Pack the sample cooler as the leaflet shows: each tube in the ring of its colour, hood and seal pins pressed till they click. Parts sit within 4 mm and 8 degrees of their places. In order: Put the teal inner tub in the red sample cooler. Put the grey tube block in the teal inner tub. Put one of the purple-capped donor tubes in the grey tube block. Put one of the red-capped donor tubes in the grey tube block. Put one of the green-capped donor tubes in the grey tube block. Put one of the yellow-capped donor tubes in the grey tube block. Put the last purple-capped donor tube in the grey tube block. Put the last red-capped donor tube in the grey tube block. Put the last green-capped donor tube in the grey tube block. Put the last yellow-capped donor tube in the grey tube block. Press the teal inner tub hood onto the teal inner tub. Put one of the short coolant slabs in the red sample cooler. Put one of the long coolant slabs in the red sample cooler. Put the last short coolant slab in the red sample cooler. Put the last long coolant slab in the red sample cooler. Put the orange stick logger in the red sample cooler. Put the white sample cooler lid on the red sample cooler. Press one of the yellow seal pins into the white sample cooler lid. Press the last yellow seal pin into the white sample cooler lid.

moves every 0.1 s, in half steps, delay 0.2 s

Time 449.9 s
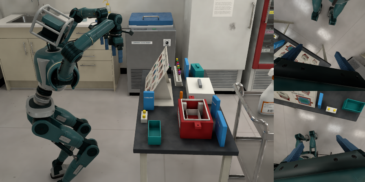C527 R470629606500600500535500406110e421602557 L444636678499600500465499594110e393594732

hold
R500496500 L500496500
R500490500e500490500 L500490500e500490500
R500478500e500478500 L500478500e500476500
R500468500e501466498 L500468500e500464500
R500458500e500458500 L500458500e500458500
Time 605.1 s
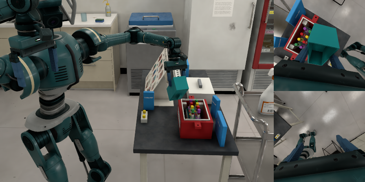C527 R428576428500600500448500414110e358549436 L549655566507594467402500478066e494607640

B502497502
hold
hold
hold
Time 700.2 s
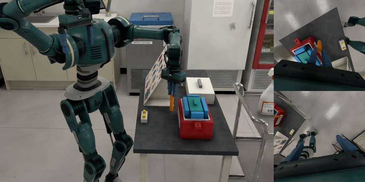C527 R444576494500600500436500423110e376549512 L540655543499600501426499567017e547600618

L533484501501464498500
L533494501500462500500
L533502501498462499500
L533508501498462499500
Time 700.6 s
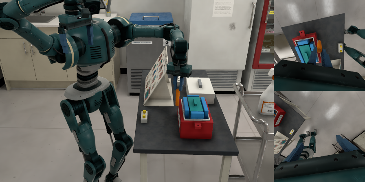C527 R444576494500600500436500423110e376549512 L547649543499600501411499545017e547597618

L537516503500464500500
L544526502500468500500
L539532502501476498500
L526536502
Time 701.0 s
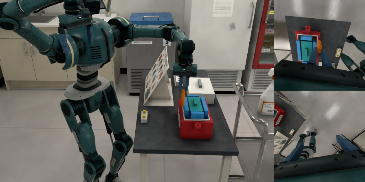C527 R444576494500600500436500423110e376549512 L554650543499600500402499519017e547598619

L511530501
hold
hold
hold
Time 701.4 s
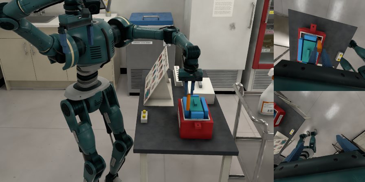C527 R444576494500600500436500423110e376549512 L560657544500600500400500508017e547601618

L500500500
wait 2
L499514497
L500528496
L499544497
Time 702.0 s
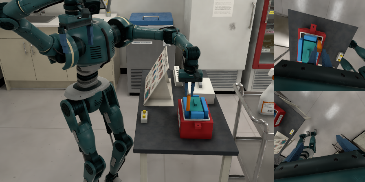C527 R444576494500600500436500423110e376549512 L560657544500600500400500509017e547601618

L498550499
L500544500
L500532500
L500516500
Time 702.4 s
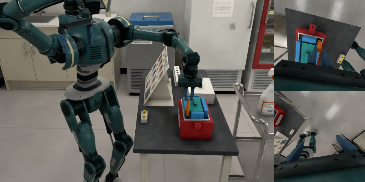C527 R444576494500600500436500423110e376549512 L560665543500600500400500509017e546605617

L500506500
hold
hold
hold
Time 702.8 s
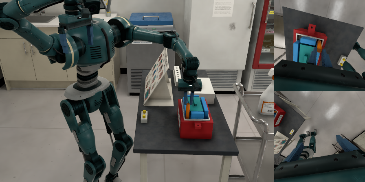C527 R444576494500600500436500423110e376549512 L560670543500600500400500509017e546607617

L500510500
L500522500
L500534500
L500538500
L500540500
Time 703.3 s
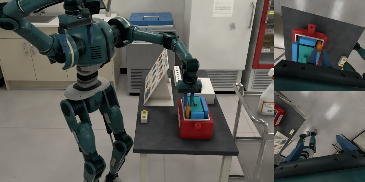C527 R444576494500600500436500423110e376549512 L560673543500600500400500509017e546608617

L502536501
L502522501
hold
hold
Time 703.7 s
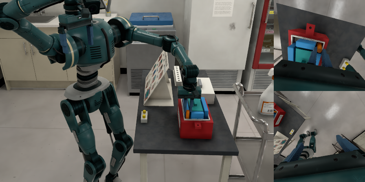C527 R444576494500600500436500423110e376549512 L560680543500600500400500508017e545612616

hold
hold
L500500500499500502511
hold
hold
